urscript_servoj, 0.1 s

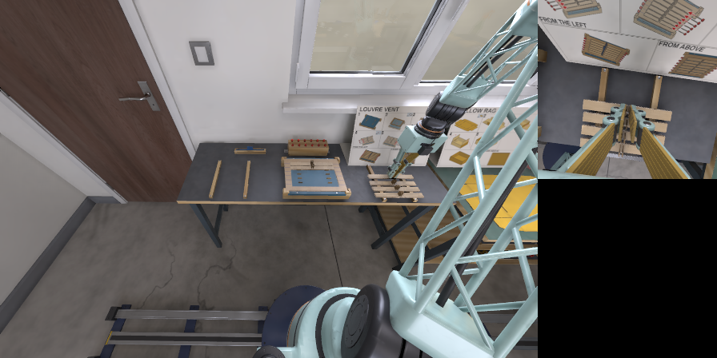R joints 33 40 110 0 30 -33, 636 -395 58, 0 0 -100, -1 -100 0, 10. Torso joints 12. Base. Head 0 50. Camera 57 210 707, 64 0 -77, 0 -100 0
servoj([0.5781, 0.6937, 1.9271, 0.0012, 0.5184, -0.5717])
rq_move(241)
set_torso([0.012])
set_base([0.000, 0.000, 0.0000])
set_head([0.0002, 0.8771])

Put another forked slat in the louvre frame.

servoj([0.5734, 0.6512, 1.9196, 0.0012, 0.5701, -0.5670])
rq_move(255)
